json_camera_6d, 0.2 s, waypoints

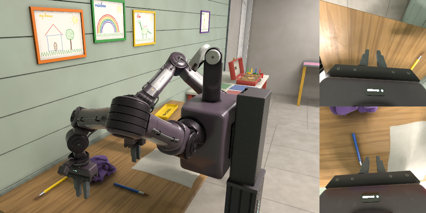R -108 235 1179, 0 95 31, 47 -27 84, 20. L -273 308 917, 0 95 31, -93 -11 34, 22. Base. Camera 1486, 0 -95 -31
{"right": {"position": [-0.108, 0.235, 1.179], "rotation": [-0.880, -0.145, 0.452, 0.474, -0.270, 0.838], "gripper": 0.020}, "left": {"position": [-0.273, 0.308, 0.917], "rotation": [-0.361, 0.287, -0.887, -0.933, -0.112, 0.343], "gripper": 0.022}, "base": [0.000, 0.000, 0.000]}

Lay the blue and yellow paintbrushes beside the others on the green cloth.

{"right": {"position": [-0.108, 0.234, 1.179], "rotation": [-0.878, -0.145, 0.457, 0.479, -0.270, 0.835], "gripper": 0.020}, "left": {"position": [-0.272, 0.308, 0.917], "rotation": [-0.369, 0.284, -0.885, -0.929, -0.118, 0.350], "gripper": 0.022}, "base": [0.002, 0.028, 0.000]}
